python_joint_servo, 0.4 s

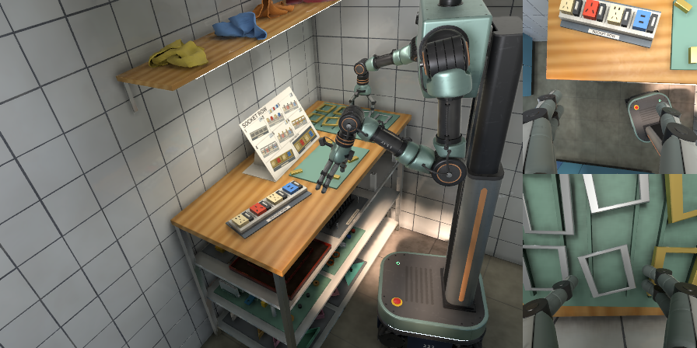R joints -2 49 63 53 -71 -4, 362 -611 50, 1 0 -100, 95 -30 1, 90, tips 0 -54 146, 12 53 147, -12 53 147. L joints -12 5 135 5 -105 72, 385 248 217, 29 0 -96, -35 -93 -11, 126, tips 0 75 145, 12 -74 147, -12 -74 147. Torso joints 885. Base. Camera 183 1331 1011, 32 -76 -56, -95 -29 -15
right.servo_j([-0.029, 0.858, 1.099, 0.925, -1.231, -0.070])
right.gripper.move(0.090)
right.move_thumb(0.000, -0.054, 0.146)
right.move_index(0.012, 0.053, 0.147)
right.move_middle(-0.012, 0.053, 0.147)
left.servo_j([-0.210, 0.091, 2.353, 0.082, -1.841, 1.264])
left.gripper.move(0.126)
left.move_thumb(0.000, 0.075, 0.145)
left.move_index(0.012, -0.074, 0.147)
left.move_middle(-0.012, -0.074, 0.147)
torso.move(0.885)
base.move(0.000, 0.000, 0.000)

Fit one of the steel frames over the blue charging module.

right.servo_j([-0.016, 0.842, 1.076, 0.910, -1.223, -0.083])
right.gripper.move(0.092)
right.move_thumb(0.000, -0.055, 0.146)
right.move_index(0.012, 0.054, 0.147)
